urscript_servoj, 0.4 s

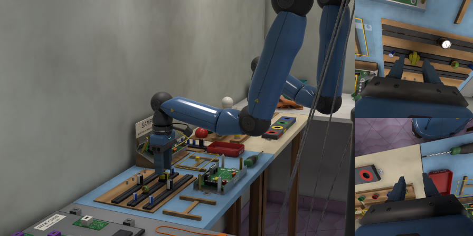R joints 17 -6 120 0 -114 -23, 370 -305 119, 0 0 -100, -9 100 0, 45. L joints 0 10 90 0 -100 4, 497 218 58, 0 0 -100, -8 100 0, 48. Torso joints 750. Base. Camera -392 1637 650, 49 -84 -24, -86 -50 -1
servoj([0.3017, -0.1075, 2.0908, 0.0035, -1.9842, -0.3933]) # right
rq_move(132) # right
servoj([0.0068, 0.1710, 1.5739, 0.0010, -1.7454, 0.0737]) # left
rq_move(125) # left
set_torso([0.750])
set_base([0.000, 0.000, 0.0000])

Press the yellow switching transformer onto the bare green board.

servoj([0.0048, 0.1689, 1.5150, 0.0011, -1.6839, 0.0756]) # left
